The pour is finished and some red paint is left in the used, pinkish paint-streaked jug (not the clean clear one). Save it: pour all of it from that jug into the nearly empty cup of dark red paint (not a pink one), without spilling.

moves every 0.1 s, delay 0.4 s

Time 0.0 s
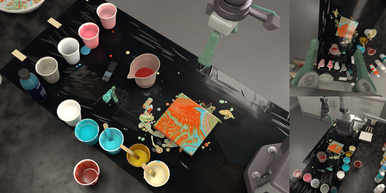C564 R539651351500600500439500421100

hold
R499502500499502501500
R498505501498505501500
R496510503495510502500
R494515504492516504500
R493520505489522506500
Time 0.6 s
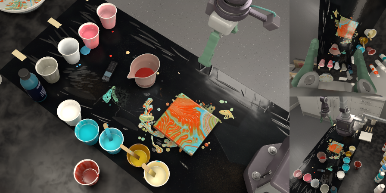C564 R539651351500600500438500421100

R491524506488526507500
R490525507487527508500
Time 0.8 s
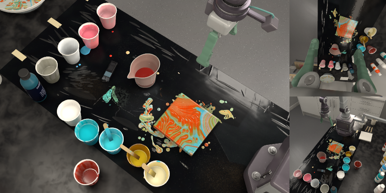C564 R538653351499600498434498424100

R490525507487528508500
R490524507487528508500
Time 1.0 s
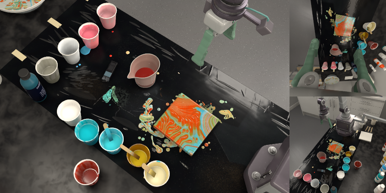C564 R537656352494599491425490435100

R491524507487527507500
R491523508487527507500
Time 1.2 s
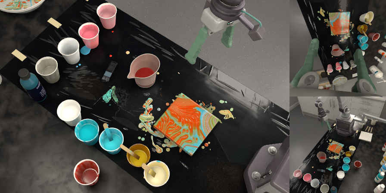C564 R535662354486598484414480453100

R491523508487528508500
R491523508487528508500
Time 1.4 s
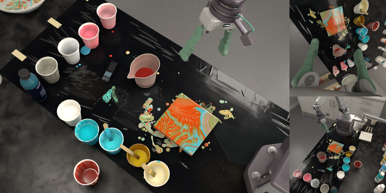C564 R533666355478595479409472469100

R491522507487528507500
R491521507487528507500
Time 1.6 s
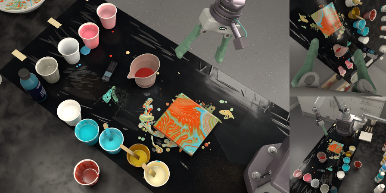C564 R530673357465590475407464498100

R491521508487528507500
R491521508487527508500
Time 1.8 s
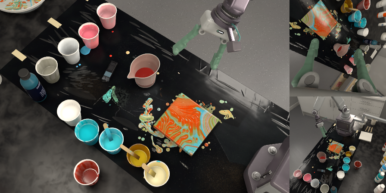C564 R528678359454585474411459521100

R492520508487527508500
R491519508487528507500
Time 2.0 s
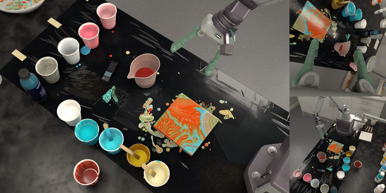C564 R526683360444580477421457543100

R491519508487528507500
R492519507487528507500
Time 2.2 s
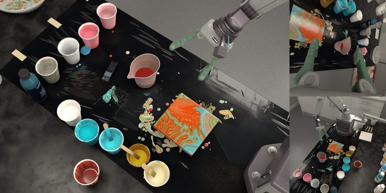C564 R524687362435574482435458563100

R492519507487528507500
R492519508487528507500
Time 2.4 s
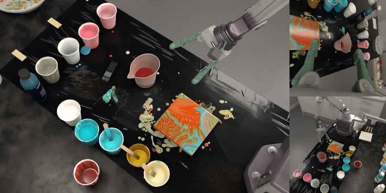C564 R522692364428568488452462579100

R492518508487528508500
R493516507488527507500
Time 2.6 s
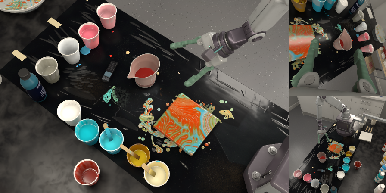C564 R520696366422563498472469591100

R494515506489524506500
R495511504492518504500
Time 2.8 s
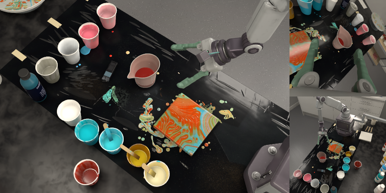C564 R519700367420559508493477597100

R496507503495511503500
R498504501497506502500
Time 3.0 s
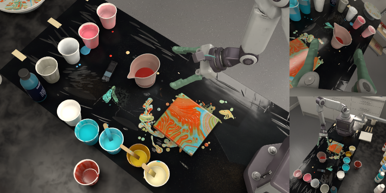C564 R517704369419555520515487598100

hold
R500500500
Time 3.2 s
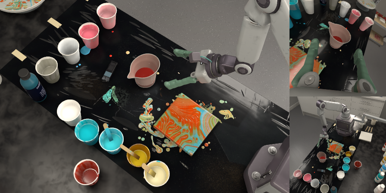C564 R516707370421554529532496595100

hold
hold
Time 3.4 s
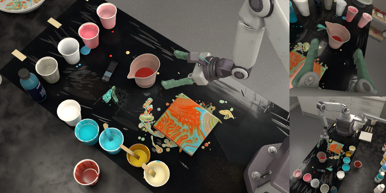C564 R515709371422553532538500592100

R499504500
R497511500
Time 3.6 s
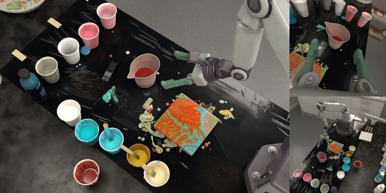C564 R515709371422553533539500592100

R491519502
R484527504
R480528506
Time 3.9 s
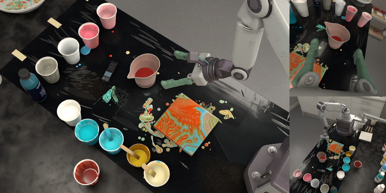C564 R515709371422553533539500592100

R478525508
R478520509
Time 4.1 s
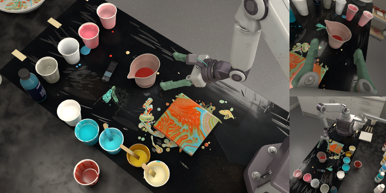C564 R514712371422553533539500592100

R479516508
R481513507
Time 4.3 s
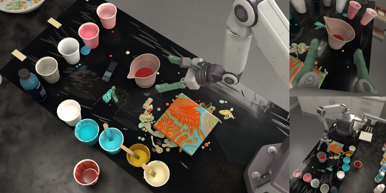C564 R511717372422553533539500592100

R484511507
R488509505
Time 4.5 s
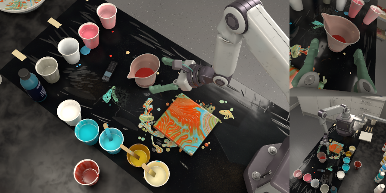C564 R506722374422553533539500592100

R492506503
R496503502
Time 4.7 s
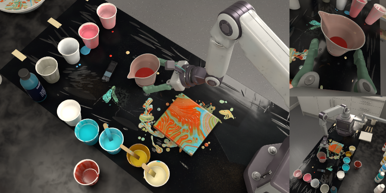C564 R500727376422553533539500592100

hold
hold
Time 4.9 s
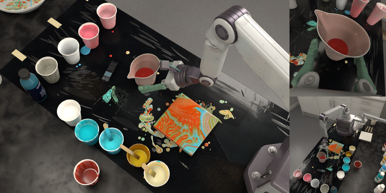C564 R497729378422553533539500592100

R500500500500500500473
hold
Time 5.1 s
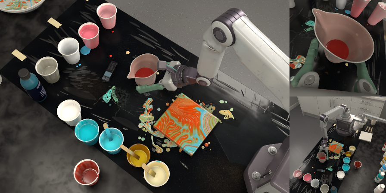C564 R495730378422553533539500592100

hold
hold
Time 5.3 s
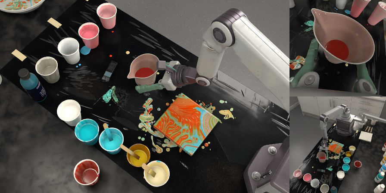C564 R495730378422553533539500592100

hold
hold
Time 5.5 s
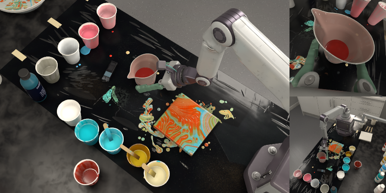C564 R495730378422553533539500592090

R500495500
R499490499
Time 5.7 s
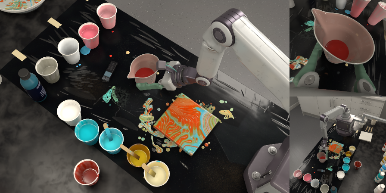C564 R495730378422553533539500592076

R496481496
R492474492500498500500
R485468485500492500500
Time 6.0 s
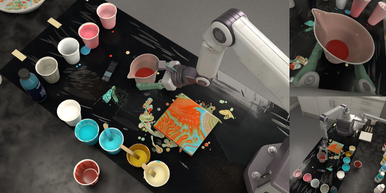C564 R495730378422553533539501592075

R479466478500485500500
R476469474500480500500
